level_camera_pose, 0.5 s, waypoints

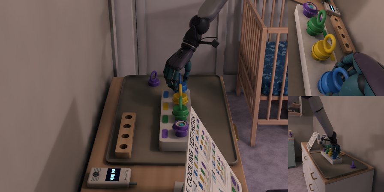R 109 750 1437, -4 100 1, -72 -3 -69, 42, tips 14 18 124, 22 75 125, 4 74 125, -12 68 122, -28 70 110. Base. Camera 839, -2 48 87, 100 4 0
R527688609496600501428497431042t500500500i500500500m500500500r500500500l500500500 B500500500

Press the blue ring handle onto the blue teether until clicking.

R528687609497600501428498430027t504536489i498479495m500488497
